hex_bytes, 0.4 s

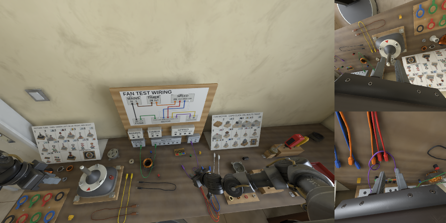R 173 801 276, -29 82 49, -86 0 -51, 28. L -469 512 158, 9 98 18, -91 0 41, 28. Base. Camera 864, 0 67 75, 100 0 0

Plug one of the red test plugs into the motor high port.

9297E08B98747E98C5D39800800800800800800BF8800800800
